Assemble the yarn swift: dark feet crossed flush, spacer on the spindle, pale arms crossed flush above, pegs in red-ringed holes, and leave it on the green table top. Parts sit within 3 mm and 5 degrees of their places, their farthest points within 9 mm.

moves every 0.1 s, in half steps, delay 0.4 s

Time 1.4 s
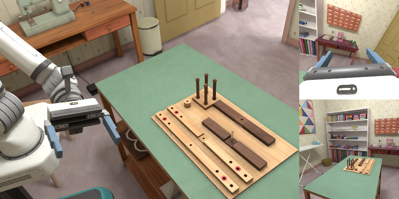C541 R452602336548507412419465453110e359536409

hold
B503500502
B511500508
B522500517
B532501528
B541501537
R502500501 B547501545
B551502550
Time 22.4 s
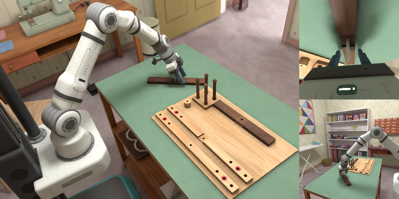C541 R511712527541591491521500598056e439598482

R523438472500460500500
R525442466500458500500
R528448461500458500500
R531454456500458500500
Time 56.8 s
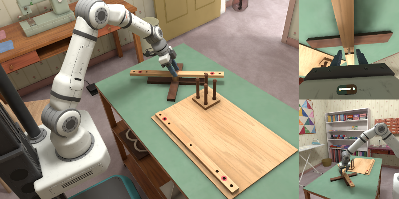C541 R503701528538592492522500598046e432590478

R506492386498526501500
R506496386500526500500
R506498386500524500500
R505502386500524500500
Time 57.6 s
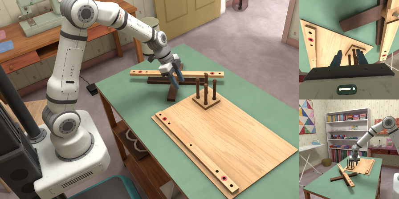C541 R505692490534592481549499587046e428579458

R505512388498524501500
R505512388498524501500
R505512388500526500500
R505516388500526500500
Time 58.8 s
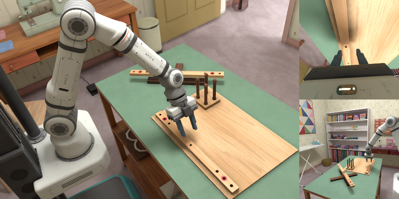C541 R508700424521593469584499554046e434577434

hold
hold
R500512500
R500524500
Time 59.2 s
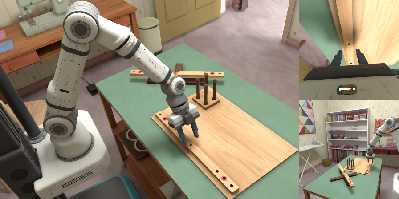C541 R508703418520592468585500553046e437578432

R500538500
R501540502
R501536502
R500526500
R500514500
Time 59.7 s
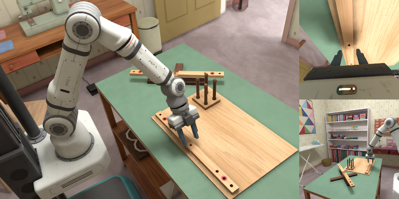C541 R508705418520592467585500553046e438579432

hold
hold
hold
R500500500500500500472
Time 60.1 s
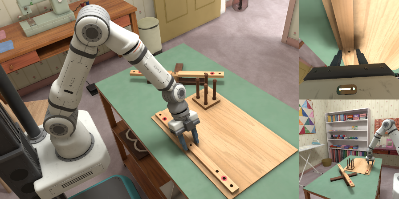C541 R509712418520592467585500553046e444582433

hold
hold
hold
hold
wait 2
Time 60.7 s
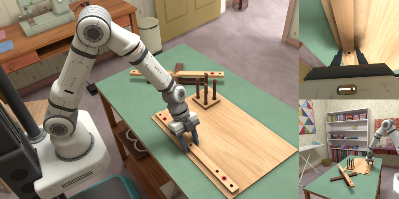C541 R509713419520592467585500553045e444582433

hold
R500480500500498500500
R501458502500496500500
R501434510500486500500
R500424521500476500500
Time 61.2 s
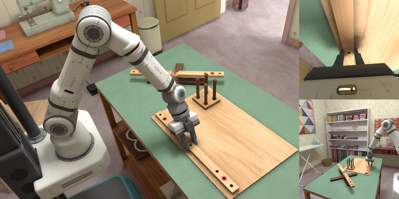C541 R509713419520592467585500553032e444582433

R501426531500466500500
R499434540500462500500
R502442549500460500500
R499448554500460500500
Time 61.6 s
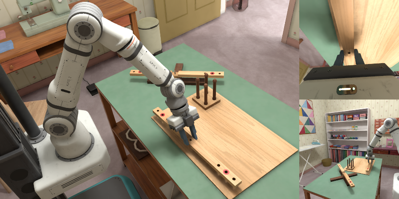C541 R509704420522592469581500558032e439579433

R499454561500460500500
R497458563500460500500
R499462567500458500500
R499464567502458499500
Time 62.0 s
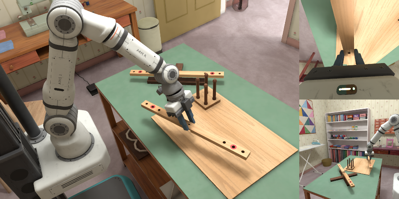C541 R509691428530592476563500578032e426573433

R497468568502460499500
R497472570500460500500
R496476572500460500500
R496478574500460500500
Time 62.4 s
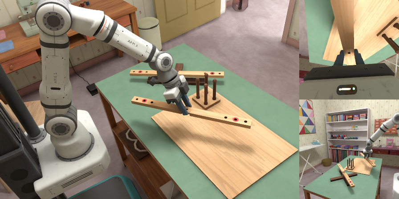C541 R508683441535592485538500592032e418570434

R496480574500460500500
R495482576500458500500
R495484576502458499500
R494486574502460499500
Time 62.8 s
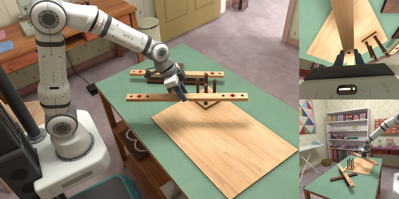C541 R508678454538592494514500599032e414569435

R494488574500460500500
R495492576500460500500
R493496577500460500500
R493496577502460499500
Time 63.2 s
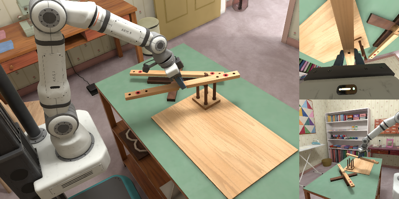C541 R506674471538592507482500598032e413569437

R493498575500458500500
R493500575500458500500
R493506575501460502500
R494508574502460499500
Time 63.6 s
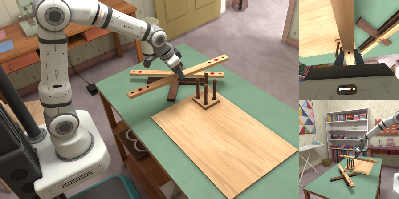C541 R505673486534592517455501589032e414570440

R494512574502460499500
R492516573500460500500
R491520571500460500500
R491526569500458500500
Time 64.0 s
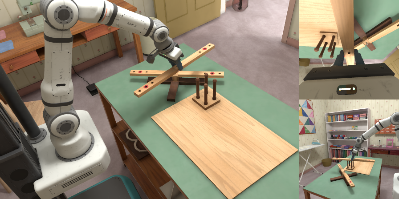C541 R504674502528593526432500573032e418572445

R491534563502458499500
R492544559500460500500
R494558550500468500500
R495566541500474500500
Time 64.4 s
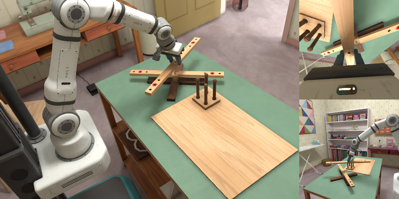C541 R503677515521593532416500554032e424575451

R497560524
R500542508502494499500
R500522500
R499508498500500500500
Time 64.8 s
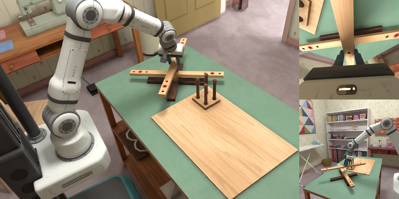C541 R501688528510593536404500527032e432581459

hold
hold
hold
hold
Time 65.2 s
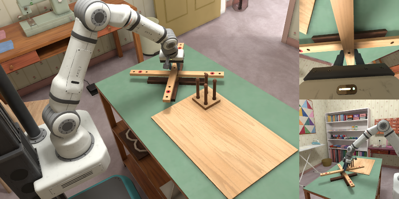C541 R501696530509592538402500522032e436585463

hold
R500506500
R500514500
R500518500
R500514500
R500512500
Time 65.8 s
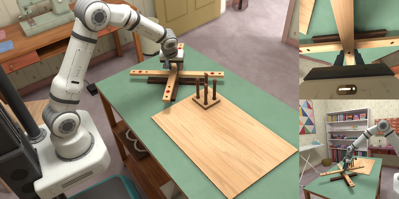C541 R501695530509592537403500522032e436585464

R500512500
R499512498
R499512498
R499510498
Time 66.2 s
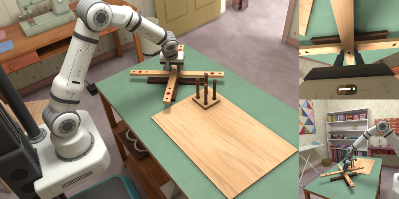C541 R501698530509592537403500522032e438586465

hold
hold
R499504498498500501510
R499502498
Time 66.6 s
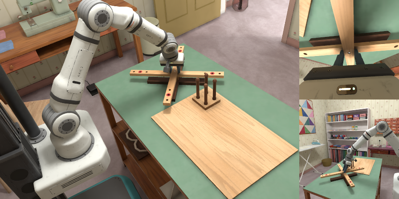C541 R501700530509592538403500522032e439587465

hold
R500500500
R501498502
R501494502
R501488504
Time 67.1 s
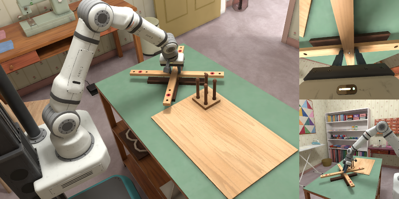C541 R501700530509592538403500522041e438587465

R502484506
R502482506
R502482506
R501486504
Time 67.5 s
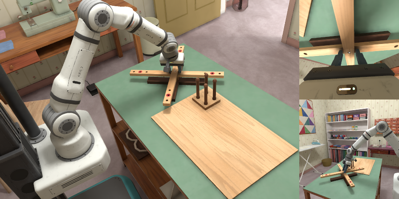C541 R501700530509592537403500522042e438587465

hold
hold
hold
R498500501500500500475
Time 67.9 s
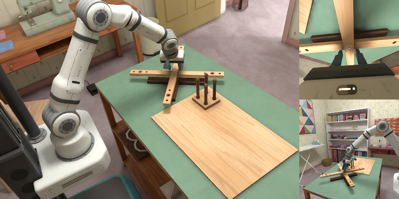C541 R501696531509592537403500522042e437586465

hold
hold
hold
hold
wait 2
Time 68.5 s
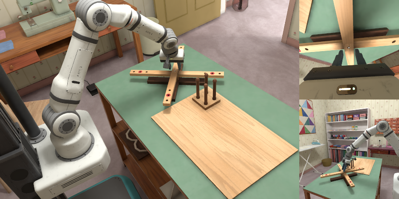C541 R501696532509592537403500522034e437586465

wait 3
R500506500
R500518500
R500528500
R500532500
R499534498
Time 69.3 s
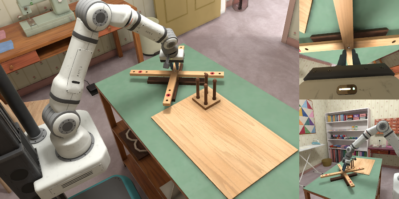C541 R501696532509592537403500522017e437586465

R499536498
R499538498
hold
R499538498
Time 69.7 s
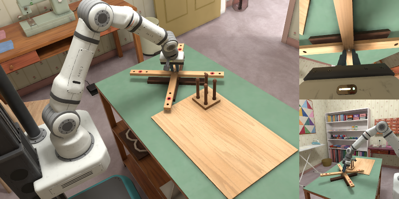C541 R501700532509592537403500522017e439588466

hold
hold
R499518498496500501517
R501498496496502501500
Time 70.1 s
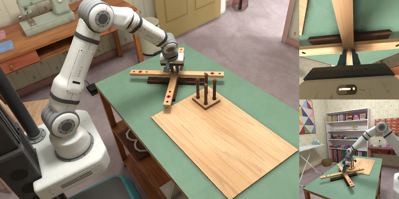C541 R501701532509592539403501522017e439588466

R505470488496508501500
R509442474498518501500
R517432458502530499500
R522446446502538499500
R526460438500540500500
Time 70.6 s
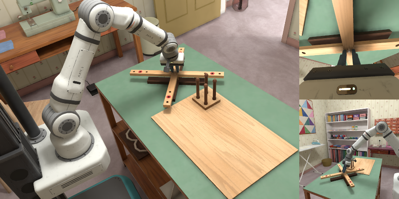C541 R501700532509592538403500523017e439588466

R525464436500540500500
R527468434500542500500
R528470431501542498500
R530476431501542498500
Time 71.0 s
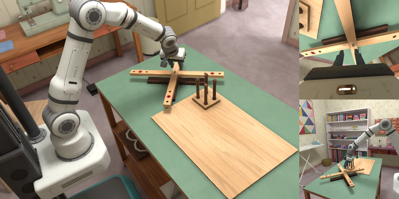C541 R504689524515592536408500540034e433582459

R529478429499540498500
R529482429500540500500
R531488428500540500500
R532496432499538498500
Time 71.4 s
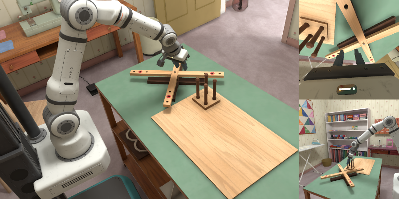C541 R510683511525592531424500565034e429577452

R532506439499534498500
R525518457499522498500
R517526474500510500500
R510520491
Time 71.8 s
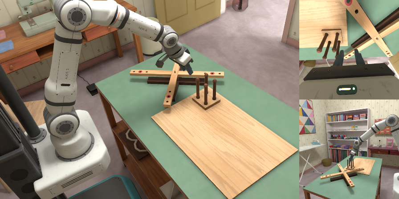C541 R515679498533591524442499581034e427575447

R503508497
hold
hold
hold
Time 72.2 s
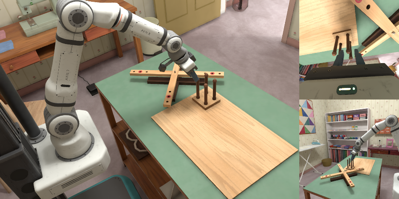C541 R521682487538591517459500591034e429576446

R501512502
R503526503
R505542503
R509546504
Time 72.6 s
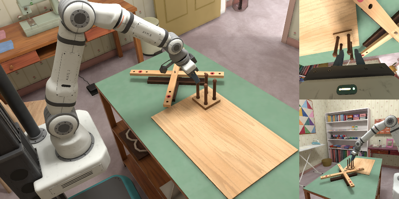C541 R521683487538591517459500591034e430576446

R509546504
R512540505
R509534504
R507524504
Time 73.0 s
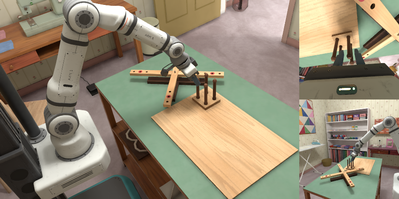C541 R522689487537591517459500591034e432578447

R505514503
hold
hold
hold
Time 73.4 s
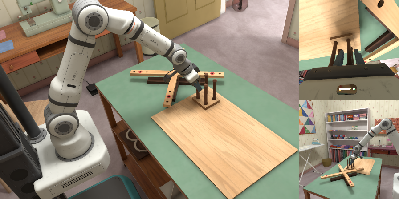C541 R524697488537591517459500591034e438581450

R498500499500500500466
hold
hold
hold
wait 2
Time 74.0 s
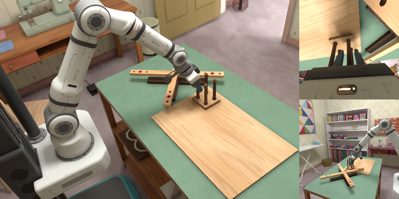C541 R525698489538591517459500591034e439582450

hold
hold
hold
hold
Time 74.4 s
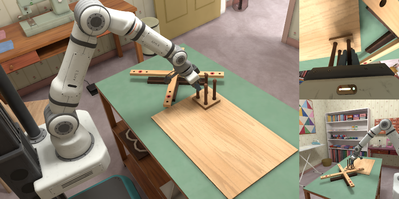C541 R525698489538591517459500591013e439582450

R500484500
R501470502
R500458508
R499456517500498500500
R494456545500494500500
R490456572500490500500
R484460596500488500500
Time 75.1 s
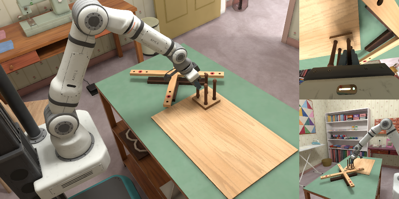C541 R525694489538591517459500591013e438581450

R484466604500486500500
R484470609500486500500
R484474611500486500500
R482476611502484499500
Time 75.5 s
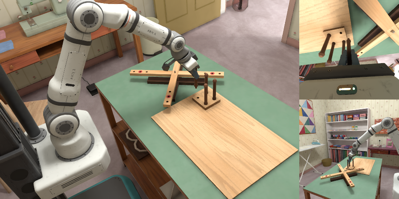C541 R523685499537591518455500589013e434580451

R482480611502484499500
R482482611502486499500
R482484611500486500500
R483486613500486500500
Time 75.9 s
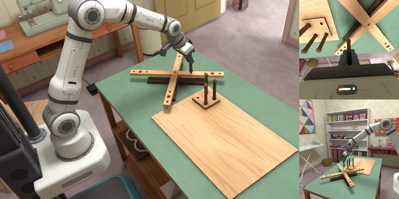C541 R520679521535591521447501585013e433582459

R483490613500484500500
R483496613502484499500
R482502609502486499500
R483512599502490499500
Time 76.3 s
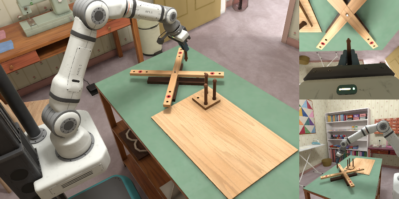C541 R516676543533591525438501579013e434586469

R487522583500492500500
R492530552
R497530524
R499520504
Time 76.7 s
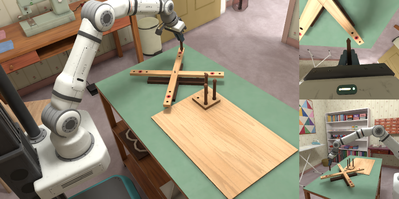C541 R513675566530591528431500572013e436595481

hold
hold
hold
hold
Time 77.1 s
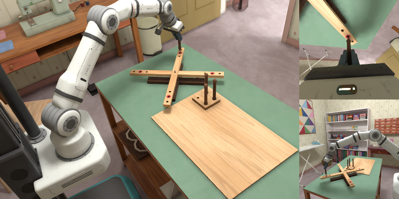C541 R511681575529591529429500570013e438603489

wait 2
R502508499502500499500
R503518497
R503522497
R500520500498500501500
R500522506492500502500
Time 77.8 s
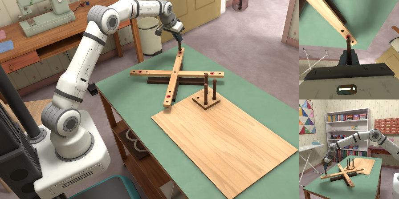C541 R511682575529591529429500570013e438603489

R500526508487500504500
R503530510483500505500
R502530508482500503500
R503530510482500503500
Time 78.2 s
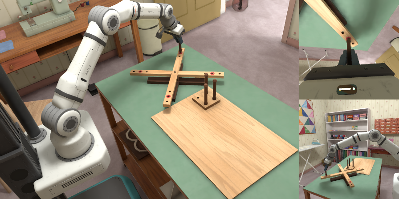C541 R512685575529591529429500570013e439604489

R500532508484500503500
R501536504487500504500
R500536500492500502500
R499536496
